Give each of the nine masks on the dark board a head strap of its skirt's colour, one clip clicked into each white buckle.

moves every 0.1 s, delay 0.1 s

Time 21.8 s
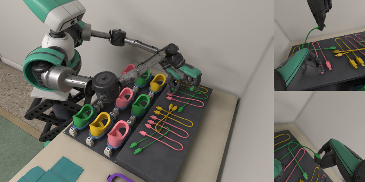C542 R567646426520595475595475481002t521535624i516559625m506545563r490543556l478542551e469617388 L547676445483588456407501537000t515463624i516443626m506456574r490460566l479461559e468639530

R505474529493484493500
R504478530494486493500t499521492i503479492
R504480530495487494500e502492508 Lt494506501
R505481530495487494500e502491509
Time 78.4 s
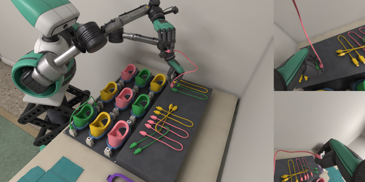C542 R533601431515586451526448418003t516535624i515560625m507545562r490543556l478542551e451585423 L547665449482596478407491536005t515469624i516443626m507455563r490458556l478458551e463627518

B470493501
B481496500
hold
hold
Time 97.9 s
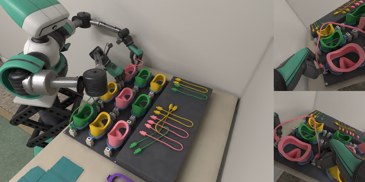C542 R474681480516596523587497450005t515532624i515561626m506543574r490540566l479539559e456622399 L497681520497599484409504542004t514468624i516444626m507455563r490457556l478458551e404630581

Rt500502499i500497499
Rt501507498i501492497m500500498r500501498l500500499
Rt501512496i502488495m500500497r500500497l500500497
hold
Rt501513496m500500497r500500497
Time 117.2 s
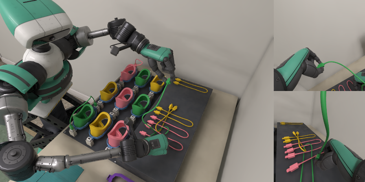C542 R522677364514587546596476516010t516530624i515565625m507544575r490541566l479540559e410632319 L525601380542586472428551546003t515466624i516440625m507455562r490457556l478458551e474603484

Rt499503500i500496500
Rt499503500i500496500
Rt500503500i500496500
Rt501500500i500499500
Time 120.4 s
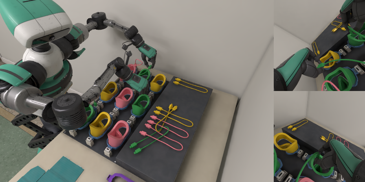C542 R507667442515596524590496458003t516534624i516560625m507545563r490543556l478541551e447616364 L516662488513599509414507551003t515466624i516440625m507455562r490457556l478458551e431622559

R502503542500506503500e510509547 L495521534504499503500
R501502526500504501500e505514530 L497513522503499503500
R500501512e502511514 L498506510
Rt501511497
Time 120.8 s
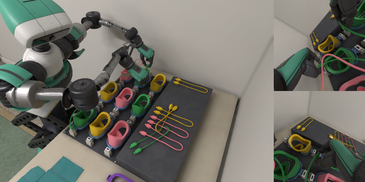C542 R508668457514597522587499450003t516534624i516560625m507545563r490543556l478541551e450620378 L515670501509599514413501550003t515466624i516440625m507455562r490457556l478458551e425622561

R500500500
hold
hold
hold
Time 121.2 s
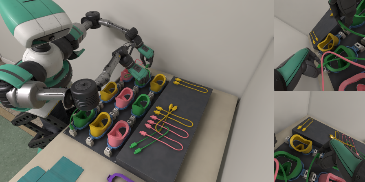C542 R508668458514597522587498451004t516534624i516560625m507545563r490543556l478541551e450620378 L515670501509599514413500550003t515466624i516440625m507455562r490457556l478458551e425622561

hold
L501499500
hold
hold
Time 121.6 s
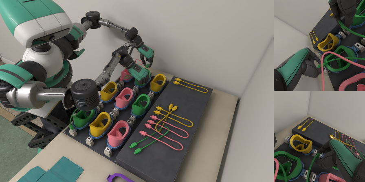C542 R508668458514597522587498451004t516534624i516560625m507545563r490543556l478541551e450620378 L515670501509599514413500550003t515466624i516440625m507455562r490457556l478458551e426622561

L500500499
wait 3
L501503501500500499500
L502506501t501490497i501508498
L502509501t501492498i500506499
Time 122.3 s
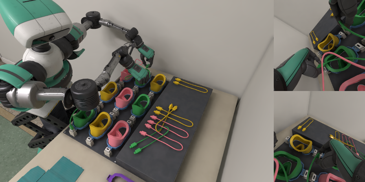C542 R508668458514597522587498451004t516534624i516560625m507545563r490543556l478541551e450620378 L515671501509599514413501550003t515466624i516440625m507455562r490457556l478458551e426622561

L501510500t501494498i500505499
L500510500t501495499i501505499m500500501l500500501
L498510498t502496499i501505499m500500502r500501501
L498510496i501504499m500501503r500501502l501501502
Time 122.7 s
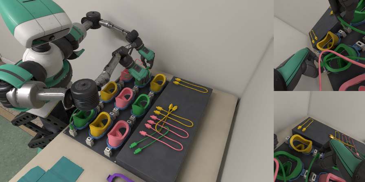C542 R508668458514597522587498451004t516534624i516560625m507545563r490543556l478541551e450620378 L516674501510598514413501550004t515466624i515439625m507455563r490457556l478458551e426623561

L497509495t502496499
L497506495t500495499i500505499m500501502r500501502l501501502
L497504496m500500502
Lt501496499r500500501
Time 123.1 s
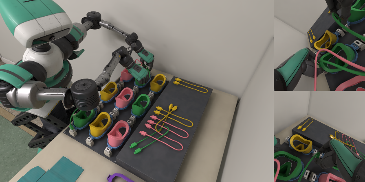C542 R508668458514597522587498451003t516534624i516560625m507545563r490543556l478541551e450620378 L515677500510598514413501550004t514466624i515438626m507456565r490458559l479459553e426623561

Lm500500502r500500501l500500501
Lt502496499
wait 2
Lt503492498i502509497
L499500499t503487496i502514495m500499498r500500499l500500499
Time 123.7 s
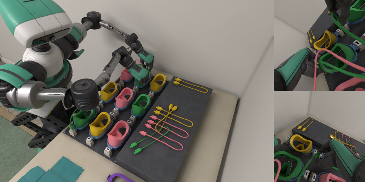C542 R508669458514597522587498451003t516534624i516560625m507545563r490543556l478541551e450620378 L515678500510598514413501549003t513466624i515439626m507456568r490458560l478459554e426623561

L501499502r500499498l500499498
R499500500 L503497505m500500497r500499497
R496502502 L506495511495501503500m500500497l500499498
R491505505 L509494516489501507500t502489497i502511497r499499498
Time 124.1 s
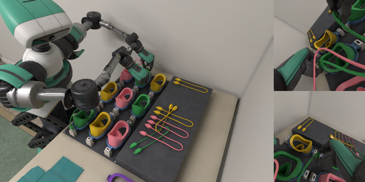C542 R507669458514597522587498451003t516534624i516560625m507545563r490543556l478541551e450620378 L516677501508599512413501550003t514465624i516440625m507456565r490457557l478458552e426623561

R486508509499501500500 L511496519483501511500t502488496i502512496
R482511512e501511510 L511497519480501512500
R480513513498501500500t500511496i501488496e500517511 L508497514483501509500t502487496i502513496
R480513513 L505497507489501505500m500499499
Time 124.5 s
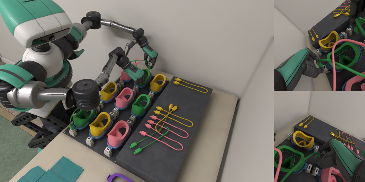C542 R501673462514597520586498450003t516534624i516560625m507545563r490543556l478541551e450624382 L520676508494599489414501551003t514465624i516440625m507456563r490457556l478458551e426623561

R484509510
R488506507499500500500
R494503503 L499500500
hold
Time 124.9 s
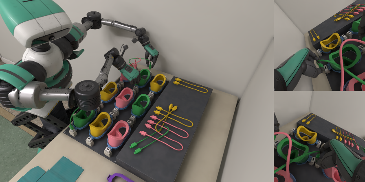C542 R496676465515597519586497450003t515534624i516560625m507545563r490543556l478541551e450627385 L520675508492599485415502552003t514465624i516440625m507455562r490457556l478458551e427623561

R500500500
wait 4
L499500500
hold
hold
L500500500
hold
hold
R500501502500500499500 L499501498501498500500
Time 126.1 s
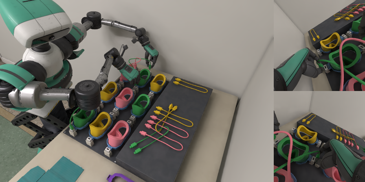C542 R496676465515597519586497450003t515534624i516560625m507545563r490543556l478541551e450627385 L520676508492599485415501552003t514465624i516440625m507455562r490457556l478458551e426623561

R501503503500500498500 L498502497502495499500
R502505505500500498500 L497503496502493498500
R502506504501500498500e500510505 L497504495502494498500
R501507503e499514503 L498505497
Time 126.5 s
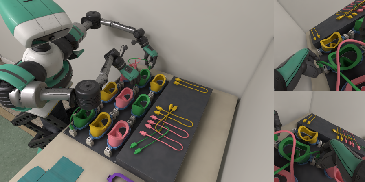C542 R497678467517597519586495450003t515534624i516560625m507545563r490543556l478541551e450628386 L519677507495599487411502546003t514465624i516440625m507455562r490457556l478458551e425623561

R501507501e499514501 L499506499
R501505500 L500505500
R500505500 L499505500
R500504500 L499504500
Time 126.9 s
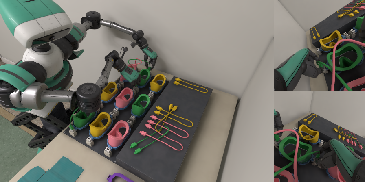C542 R497680467518596520586495450003t515534624i516560625m507545563r490543556l478541551e450632386 L519679506496599487411502545003t514465624i516440625m507455562r490457556l478458551e425623561

R500504500
hold
R500503500 L500503500
hold
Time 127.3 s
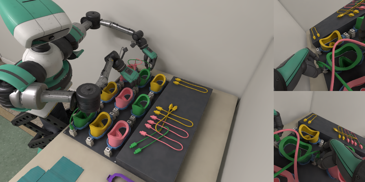C542 R497681467518596520586494450003t515534624i516560625m507545563r490543556l478541551e450632386 L519679506496599487411502545003t514465624i516440625m507455562r490457556l478458551e425623561

hold
R500504499499501500500t502516494i503482492 L500504500500499500500t503481493i503519492m500500501
R499505499t502521492i504478490 L500505501t503477491i504523490
R499506499499502501500t502522492i504477490 L500506501500498501500
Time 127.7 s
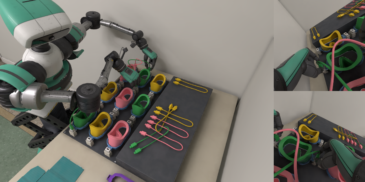C542 R497681467519596519586494449003t516534624i516559625m507545563r490543556l478541551e450633387 L519679506497599487410503544003t514465624i516441625m507455563r490457556l478458551e425623561

R499506499499502501500i504478491e499509503 L500507501t503476491
R500507499e498512503 L500508500500499501500t504476491
R500507499499501501500e498512502 L500508501500499500500
Re498508502 L500507501
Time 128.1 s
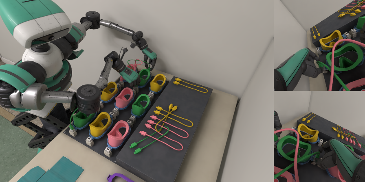C542 R496681467519597518585494447003t516534624i518559625m507545563r490543556l478541551e449635387 L519680506497599487409503542002t514465624i517440625m507455563r490457556l478458551e425623561

R501507500499500501500
hold
Rt503523491
hold
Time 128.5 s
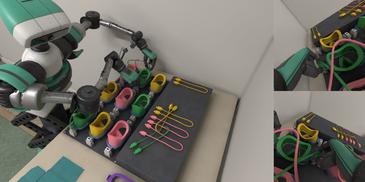C542 R496681467519597518585493447003t516534624i518559625m507545563r490543556l478541551e449636387 L519680506497599487409503542002t514465624i517440625m507455563r490457556l478458551e425623561

R501506500499501501500t504532485i504469484 Lt506467485i505531484
R501504500499503501500t504534484i504467482 L501508500t506465483i506534482
R502503500499504501500t504534483 L500510501t506465482i506534481
L500513501m500500499
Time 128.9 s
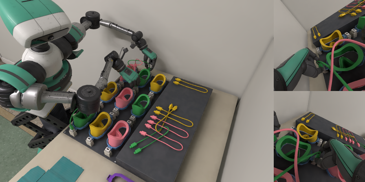C542 R497681466519597517583493445002t516534624i516559625m507545563r490543556l478541551e449636389 L519680506497599487409503542002t514465624i516441625m507455563r490457556l478458551e425623561

Rt505535483 L499516501
Rt505534483 L499520501
R501507500 L499517501
R501513500 L499517502
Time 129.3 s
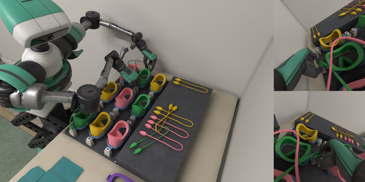C542 R496681467519597517583493444002t516535624i516559625m507545563r490543556l478541551e449636389 L519682506498599486409504542002t514464623i516441625m507455562r490457556l478458551e425623561

R501517500 L500514501
R501520500 L501509501
R502520500 L501506501
hold
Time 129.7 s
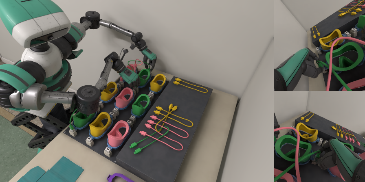C542 R496683467520596517583493444002t517535623i517559625m507545563r490543556l478541551e448638389 L519681506498599487409504542002t514465624i516441625m507455562r490457556l478458551e425623561

R501512499
R502504499
R502502499
hold
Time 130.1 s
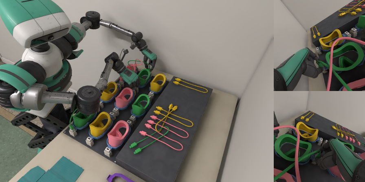C542 R497684467519597517583493444002t517535623i517559625m507545563r490543556l478541551e448638389 L519681506497599487409503542002t514465624i516441625m507455562r490457556l478458551e425623561

hold
R501502500t502527489i504474488 L500506501t504472488i505526488
Rt500509497i501491497 L500505501t501490497i501510497
R501501500t500499500i500501500 L500504501t500501500i500499500
R500501500t500499500 L500502500t500501500
R500500500t500499500i500502500 L500501500t500501500i500498500
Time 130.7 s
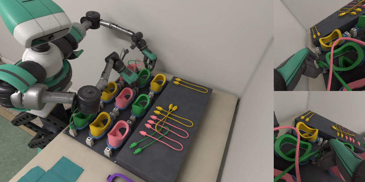C542 R497684467519597516583493444005t517533624i516561625m507545563r490543556l478541551e448638389 L519682506497599487409503542005t514467624i516439625m507455562r490457556l478458551e425623561

R500499500t500498500i500502500 L500498500t500502500i500498500
R499496500t500494500i500505500m500500502r500499501l500499501 L500494501t500504500i500496500
R499493499t499492500i499507500m500499505r500498504l501498503 L501488501
R499487498t499494500i499505500m500498507r500499503l500498505e502492497 L502478502t501504500i500498500m500501503r500501502l500501502
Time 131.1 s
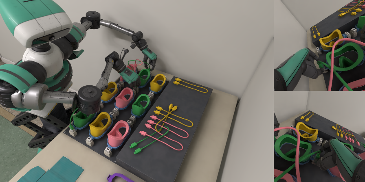C542 R496682467519597516583494444012t517528624i516566625m507545565r490542558l478540552e449637389 L519679506497599487409502542010t514470624i516435625m507455562r490457556l478458551e425622562

R499482497t499497500i499503500m499499508r500499507l500499503e503489496 L503468504t501502500m500501506r500501503
R498474497l500500502e503487496 L504457506r500502506l501502505
R497466496m500500502l501500502e503478495 L504450506500499500500m499501504r500501504l501501504
R497459495m500500502r500500502e503462493 L507449504500497499500i499500500m499500502r500500504l500500503
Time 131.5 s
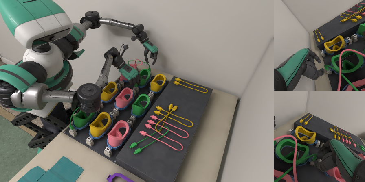C542 R496672465519597516583494444017t516525624i515569625m506543572r490541564l478539556e450632387 L520664509497599487409503542012t514472624i516435625m507456568r490459561l478460556e424622562

R497456494500499500500r500500502e502451493 L510455500500493499500m499500502r500500502l500500502
R499457491l500500502e499450489 L517473493501485500500m500500502r500500502
R502462486500499500500e496456485 L524491485502477500500m500500502r500500502l501500502
R509471478501499500500l500500502e495470477 L530508477503470500500m500500502r500500502
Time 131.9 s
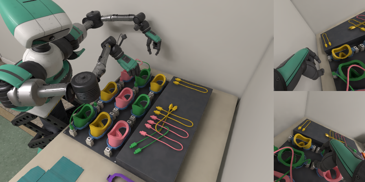C542 R495656462519597517583493445016t516525624i515569625m506543574r490541566l479539558e450613383 L526651507500599487403503524012t514472624i515434625m506456570r490459564l478460558e431622559

R515482470501498500500 L533516473504466500500m500500502l501500501
R521493463501497501500 L535521471504464500500m500500502r500501501e548503472
R525501458501497501500 L536521471504464500500m500500502l500501501e552502464
R527504456502497501500 L535520471504464501500m500500502
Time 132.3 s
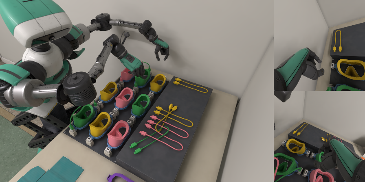C542 R503651448518597518585495447016t516525624i515569625m506543574r490540566l479539559e448610370 L540658496504600492403502477012t514472624i515434625m506457572r490459566l479460559e449622549

R527506455502496500500 L534521472504464501500m500500502
R527504456501496500500 L535520472503464501500
R526505457501497500500 L535521473503465502500
R523504462501497500500 L532521474503467502500
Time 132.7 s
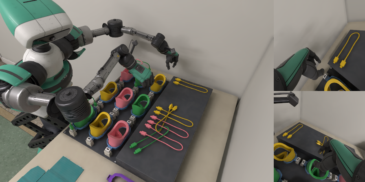C542 R513653431516597521587496452016t516525624i515569625m506543574r490541566l479539559e444614356 L554666486503600496425500434012t514472624i515434625m506457574r490460566l478461560e468624526

R520503467501498500500 L529521477503470502500
R514502477501498500500 L521517483502477501500
R508502486 L513512489501485500500
R503500494
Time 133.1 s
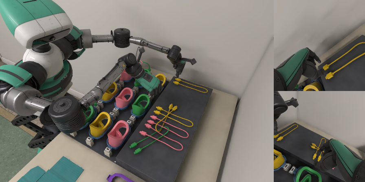C542 R520655420514596523589498454016t516525624i515569625m506543574r490541566l479539559e442616350 L563672478501600499450500413012t514472624i515434625m506457574r490460566l478461560e477626501

L501502499
hold
L500501500500500500500
hold
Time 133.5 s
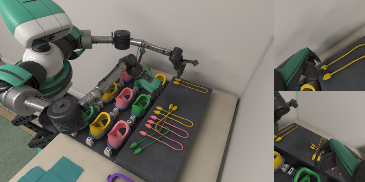C542 R520654420515596523589497454016t516525624i515569625m506543574r490541566l479539559e441616350 L564673478501600499452500412012t514472624i515434625m506457574r490460566l478461560e477626500

hold
hold
L499503500
L499506500
L499510501500499501500
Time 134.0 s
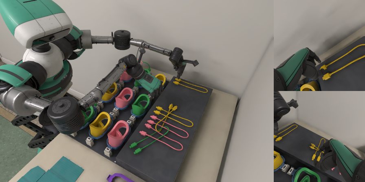C542 R520654420515596523589497454016t516525624i515569625m506543574r490541566l479539559e442616350 L564674478501600499452500412012t514472624i515434625m506457574r490460566l478461560e477627500

L499512501
L498512500
L499509500
L500506500
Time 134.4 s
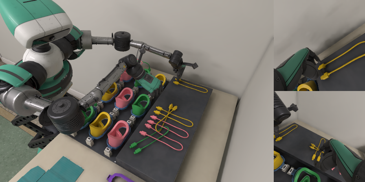C542 R520654420515596523589497454016t516525624i515569625m506543574r490541566l479539559e442616350 L563678478500600499453500412012t514472624i515434625m506457574r490460566l478461560e477629499

L500505500
hold
hold
Lt500498500i500502500
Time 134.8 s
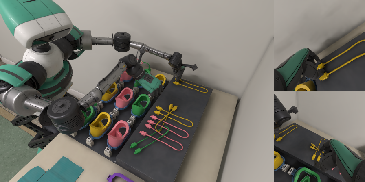C542 R520654420515596523589497454016t516525624i515569625m506543574r490541566l479539559e442616350 L563680478501600499453500412012t514472624i515434625m506457574r490460566l478461560e477630499

Lt501496500i501504500
hold
R500500500 Lt500497500i500505500
Lt500497500i500505500
